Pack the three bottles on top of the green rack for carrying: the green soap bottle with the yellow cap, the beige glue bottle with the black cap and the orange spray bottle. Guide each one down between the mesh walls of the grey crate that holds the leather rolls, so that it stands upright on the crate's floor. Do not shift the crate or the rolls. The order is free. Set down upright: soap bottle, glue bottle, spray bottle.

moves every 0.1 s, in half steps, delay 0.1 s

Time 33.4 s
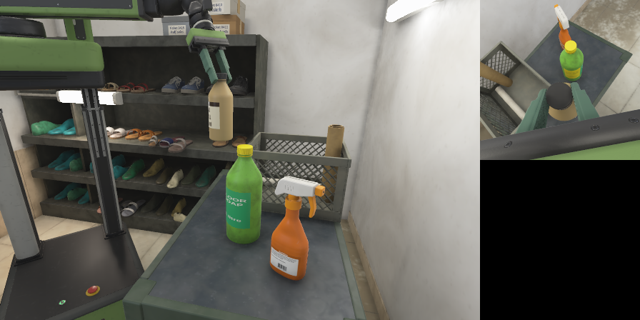C520 R487509440534583455420500440036e439454469

R517500502500496500500
R534500504500492500500
R558498507500484500500
R581498511500480500500
R603498514499472498500
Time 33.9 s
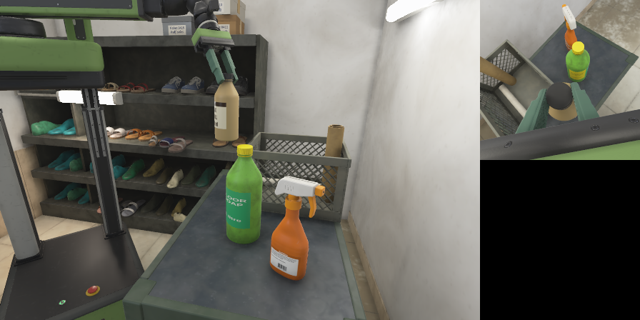C520 R493510441536583457424500436036e443454469

R623498517499468498500
R634498520499464498500
R639498520499462498500
R638498523500462500500
R638498523500460500500
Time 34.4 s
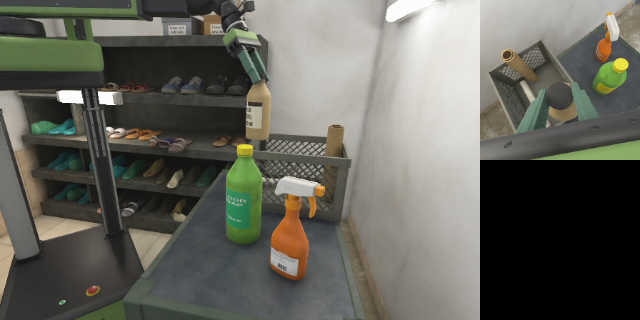C520 R519510445545583466440500420036e461454467

R636498524499460498500
R631498522499462498500
R616498521499466498500
R599498519499470498500
R574498514499476498500
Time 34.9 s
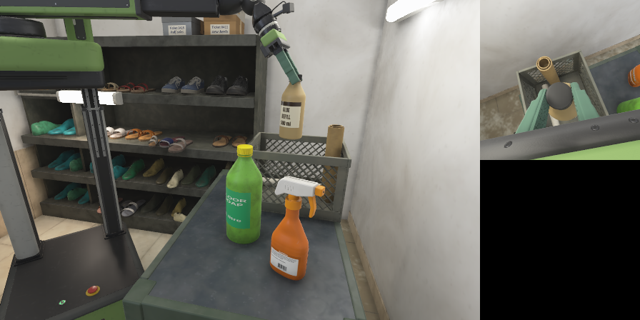C520 R545510449552583478463499407036e483454464

R550498509499484498500
R528498505
R513498502500496500500
hold
hold
